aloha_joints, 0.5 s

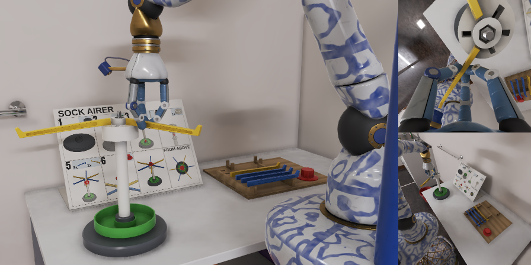R joints -48 17 -22 92 11 72 100, 437 245 1046, -3 6 -100, 23 -97 -7, 2, tips 0 -14 146, 6 4 144, -4 4 145. Torso joints 491. Base. Camera -266 741 1217, 72 -66 -22, -68 -73 -1
[-0.844, 0.302, -0.383, 1.606, 0.188, 1.260, 1.752, 0.01, 0.000, -0.014, 0.146, 0.006, 0.004, 0.144, -0.004, 0.004, 0.145, 0.491, 0.000, 0.000, 0.000]

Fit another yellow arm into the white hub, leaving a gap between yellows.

[-0.844, 0.302, -0.383, 1.606, 0.188, 1.260, 1.752, 0.07, 0.000, -0.018, 0.146, 0.009, 0.006, 0.144, -0.008, 0.007, 0.145, 0.491, 0.000, 0.000, 0.000]
